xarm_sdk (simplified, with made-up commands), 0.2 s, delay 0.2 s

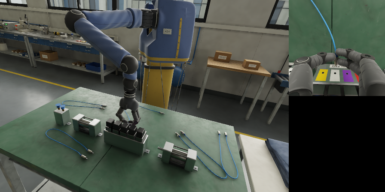R 709 -389 902, 4 -2 -100, 51 86 0, 1, tips 0 -14 159, 15 5 161, -15 13 161. Base. Camera 1444 -451 1473, -87 17 -46, 15 99 8
arm.set_servo_cartesian([708.8, -389.5, 901.6, 180.0, 2.3, 149.2])
arm.set_gripper_position(5)
arm.move_thumb(0.0, -14.4, 158.9)
arm.move_index(15.2, 5.4, 160.9)
arm.move_middle(-15.2, 12.7, 160.7)
base.move(0.0, 0.0, 0.0)

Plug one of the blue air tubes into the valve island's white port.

arm.set_servo_cartesian([731.9, -404.5, 897.3, 179.6, 1.1, 147.8])
arm.set_gripper_position(0)
arm.move_thumb(0.0, 2.1, 148.4)
arm.move_index(15.2, -9.7, 151.9)
arm.move_middle(-15.2, -2.5, 152.8)
base.move(-0.1, 0.1, 0.0)
